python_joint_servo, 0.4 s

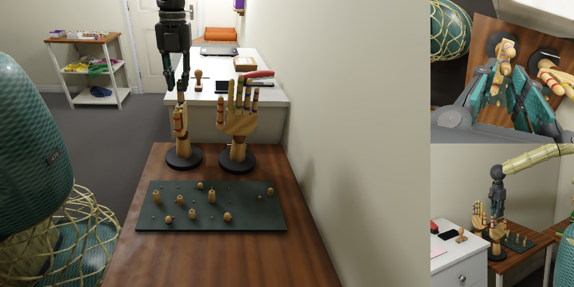R joints 160 7 45 104 -21 -67 142, 581 79 280, 1 0 -100, 100 -4 1, 25. Torso joints 421. Base. Camera 674 -525 506, 2 81 -58, 100 -1 2
arm.servo_j([2.786, 0.124, 0.777, 1.816, -0.369, -1.170, 2.480])
arm.gripper.move(0.025)
torso.move(0.421)
base.move(0.000, 0.000, 0.000)

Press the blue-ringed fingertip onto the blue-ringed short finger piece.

arm.servo_j([2.818, 0.175, 0.758, 1.820, -0.374, -1.218, 2.448])
arm.gripper.move(0.028)
